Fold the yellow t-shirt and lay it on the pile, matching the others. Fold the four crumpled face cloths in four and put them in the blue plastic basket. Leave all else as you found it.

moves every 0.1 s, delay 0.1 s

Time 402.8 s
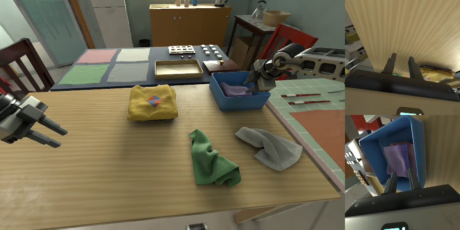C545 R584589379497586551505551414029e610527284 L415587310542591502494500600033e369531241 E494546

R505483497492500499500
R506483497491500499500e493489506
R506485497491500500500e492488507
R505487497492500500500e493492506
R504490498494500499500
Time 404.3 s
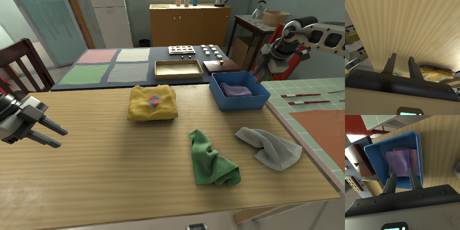C545 R590580381498593536506536407032e604522290 L415588311542591502494500600033e369531241 E494546

R505508522509500501496
R506508524510500501500
R506509524510500500500
R506510524510500500500
R505509525510500501495
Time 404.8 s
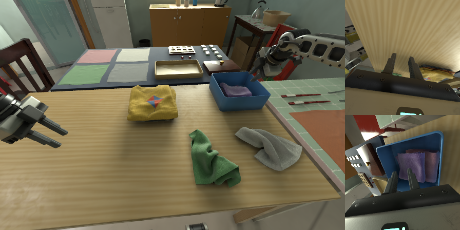C545 R593584393497586551506552415027e601527293 L415588310542591503494500600033e369531241 E494546

R505508524509500501500
R505508522509500501500
R505507519508500500500
R504506517507500500500
R502504514505500501500
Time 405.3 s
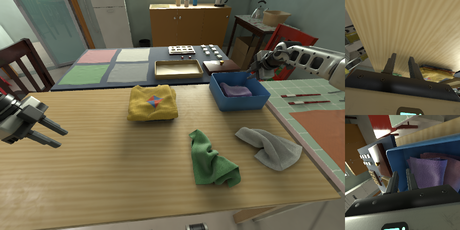C545 R596589405496576564505565424022e595535298 L415588310542591503494500600033e369531241 E494546

R502504509504501500497
R502502505502501500497
R501501501501500500500
R500500500
hold
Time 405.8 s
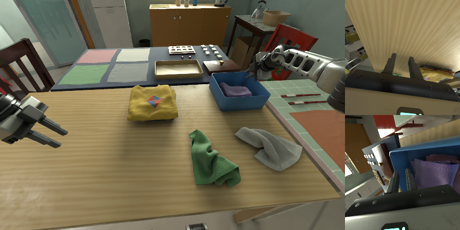C545 R597590408496573568505568427019e590538300 L415588310542591502494500600033e369531241 E494546

hold
hold
R499504499499503500510
R499508498499506500521
R498511498499509500500
R499513498499510500506
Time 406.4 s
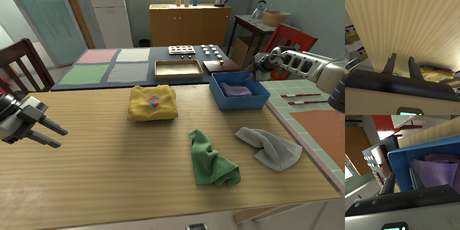C545 R596592408499574568501568426040e590538300 L415588310542591502494500600033e369531241 E494546

R498514498500508500500
R499514498500506500500
R500513499
R499512500
R500511500
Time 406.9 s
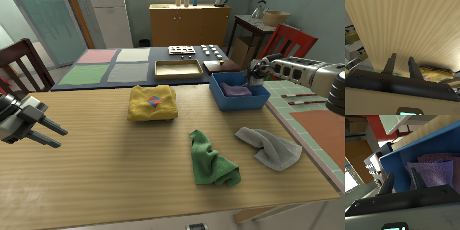C545 R596599407507574567492567426046e589539301 L415588311542591503494500600033e369531241 E494546

R500510500501500500500
R500508500
R500506501501500500500
R499504502501500500500
R498502502502500499500
